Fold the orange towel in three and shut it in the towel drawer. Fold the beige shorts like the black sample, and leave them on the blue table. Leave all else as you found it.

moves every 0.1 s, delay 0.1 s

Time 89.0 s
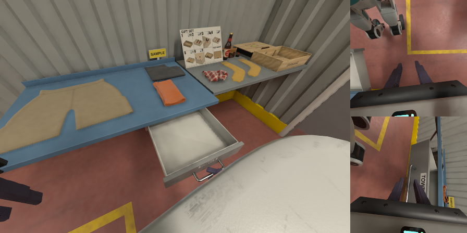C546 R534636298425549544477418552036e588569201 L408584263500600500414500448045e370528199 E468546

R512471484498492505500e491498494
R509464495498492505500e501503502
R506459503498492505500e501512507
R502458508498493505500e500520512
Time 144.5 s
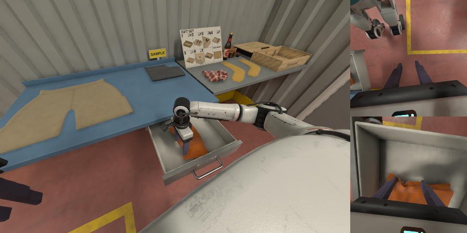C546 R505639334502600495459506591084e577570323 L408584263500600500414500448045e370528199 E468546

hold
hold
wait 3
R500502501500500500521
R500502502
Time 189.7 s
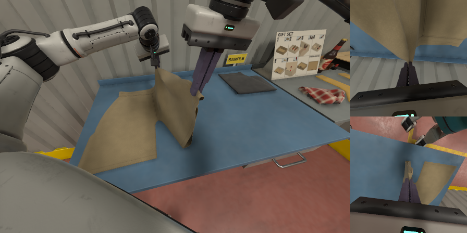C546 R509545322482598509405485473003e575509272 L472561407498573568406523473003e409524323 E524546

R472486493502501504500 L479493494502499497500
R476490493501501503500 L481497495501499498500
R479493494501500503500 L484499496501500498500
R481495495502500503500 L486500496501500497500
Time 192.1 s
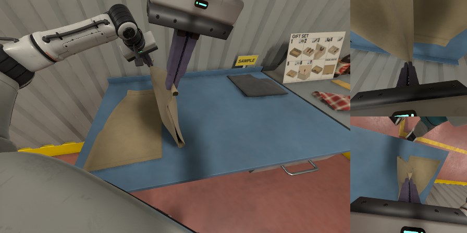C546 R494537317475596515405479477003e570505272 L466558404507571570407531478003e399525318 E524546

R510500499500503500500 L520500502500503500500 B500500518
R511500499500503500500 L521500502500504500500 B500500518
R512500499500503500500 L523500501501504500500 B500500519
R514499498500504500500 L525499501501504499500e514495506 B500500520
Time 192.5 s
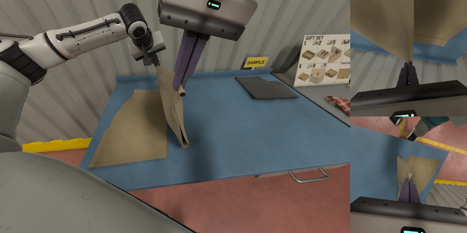C546 R499537316476596517404479482003e574505271 L475558405510571570406530482003e405525321 E524546

R514499498499504500500 L525499501500504499500 B500500521
R514499498499504500500 L526499501500504500500 B500500522
R514500497500504500500 L527500501500504500500 B500500523
R515500497500504500500 L528500500500504500500 B500500523
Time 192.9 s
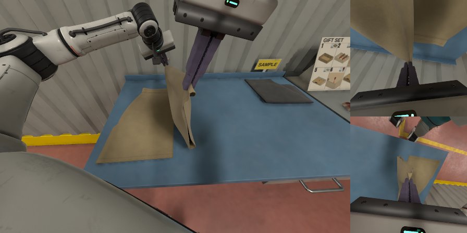C546 R505537316477596518403479488003e578505269 L486557405514571569406531488003e412523324 E524546

R515500497500504500500 L530500499501505500500 B500500523
R516500497500505500500 L531500499501505500500 B500500524
R516500496500505500500 L530500499500504499500 B500500524
R516500496500504500500 L531499498500504499500 B500500524
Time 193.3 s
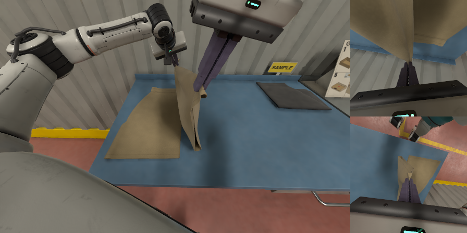C546 R512537314479596520402479495003e584506267 L500558405519571568405530495003e420523327 E524546

R516500496500505500500 L532500497500505500500e520496503 B500500524
R516499495500505500500 L531500496501505500500 B500500525
R516499494500505500500 L531499496501505500500 B500500524
R516500494500505500500 L531500495500505500500 B500500524
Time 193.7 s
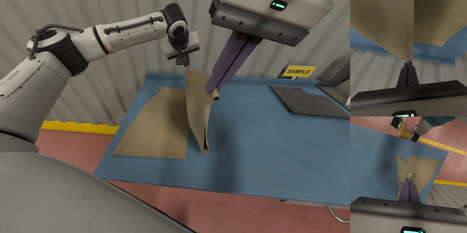C546 R519537312480596521402479502003e590507264 L513558404524570567405531501003e430522328 E524546

R516500495499505500500 L532500495500505500500 B500500524
R516500494499504500500 L531500494500505499500 B500500523
R516500494500504500500 L530500494500505499500 B500500522
R515499493500505500500 L531499493501505500500e522497499 B500500522
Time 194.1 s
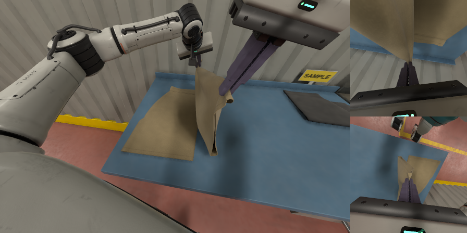C546 R526537310482596522403479509003e595507260 L527558402529571565405531509003e440523329 E524546

R514499493500505500500 L530499493501504500500e522496498 B500500522
R513500493500504500500 L527499493500504500500 B500500521
R513500494500504500500 L526500492500504499500 B500500520
R514500494500504500500 L527500492500504499500 B500500519
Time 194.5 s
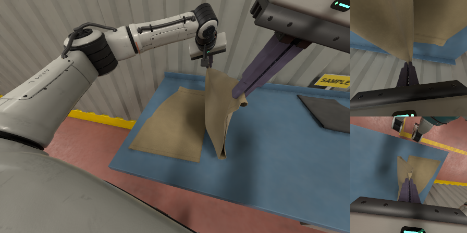C546 R532537307483596524403479516003e600508256 L540557399533571563406530515003e449522328 E524546

R513500493500504500500 L526500492500504500500 B500500518
R512500493500504500500e509498490 L524500492500504500500 B500500517
R511500494500504500500 L522500492501504500500 B500500516
R510499494500503500500 L521499492501504500500 B500500515
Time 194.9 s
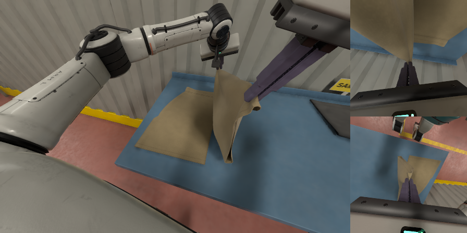C546 R538537304485596525405479522003e604508252 L552558395537571560407531521003e458522327 E524546

R510499494499503500500 L520499493500503499500 B500500513
R509500494499503500500 L519500493500503499500 B500500512
R508500495500503500500 L517500493500503500500 B500500511
R507500496 L515500494500502500500 B500500510
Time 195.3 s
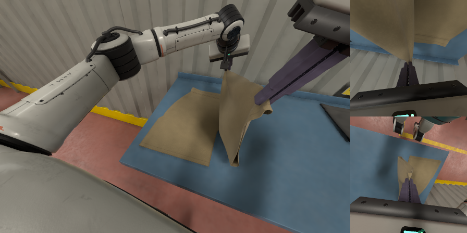C546 R543537302486596525406479527003e607509249 L561558392541570558409531526003e464523325 E524546

R506500496500502500500 L513500495500502500500 B500500508
R505500496500502500500 L512500495500502500500 B500500506
R505499496500502500500 L510500495 B500500505
R504499497 L508500496501501500500 B500500504
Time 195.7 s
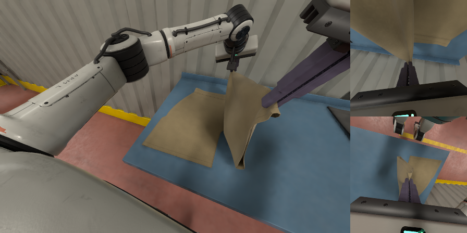C546 R545537300487596526407480530003e609509247 L566558389542571557409531529003e469523323 E524546

R503500498500501501500 L506500498501501500500e504497498
R502500499 L505500498500501500500
R502500499500501500500 L504499498
R501500499 L502499499500501499500
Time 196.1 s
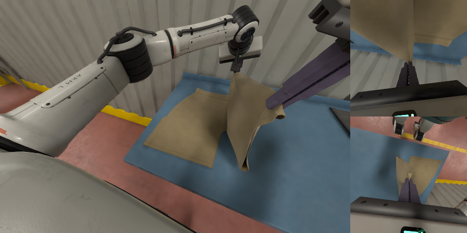C546 R547537299487596526407479531003e610510245 L570558388543571556410530530003e472522322 E524546

L501499500
hold
hold
hold
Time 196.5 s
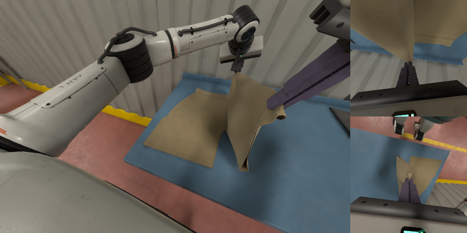C546 R547537299487596526407479532003e610510245 L570558387544570556410531531003e472523322 E524546

hold
hold
hold
hold
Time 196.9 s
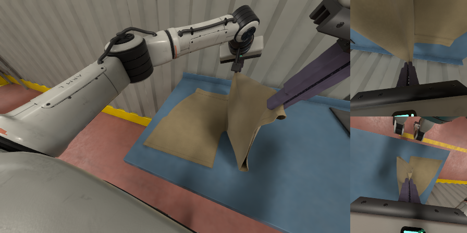C546 R547537299487596526407479532003e610510245 L570558387544570556410531531003e472523322 E524546

hold
hold
hold
hold
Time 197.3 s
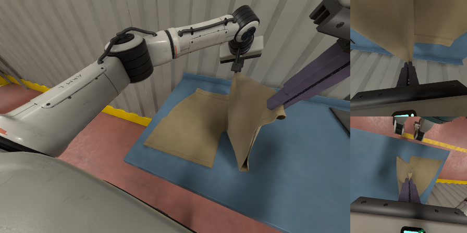C546 R547537299487596526407479532003e610510245 L570558387544570556410531531003e472523322 E524546

hold
hold
R495499502 L493497503
R489499504501500500500e495491502 L487495505500499500500
